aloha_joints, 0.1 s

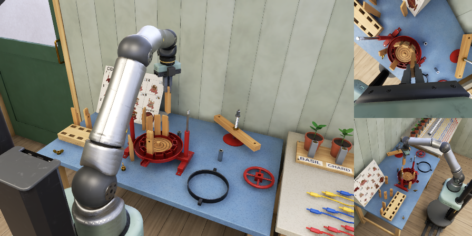R joints 1 34 13 70 -7 77 -42, 638 68 338, 0 0 -100, 80 -60 0, 9. Torso joints 504. Base. Camera -349 -397 832, 79 33 -51, 40 -92 2
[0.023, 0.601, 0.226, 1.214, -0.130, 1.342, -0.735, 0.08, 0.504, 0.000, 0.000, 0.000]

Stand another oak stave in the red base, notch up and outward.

[0.070, 0.621, 0.237, 1.326, -0.145, 1.214, -0.857, 0.00, 0.504, 0.000, 0.000, 0.000]
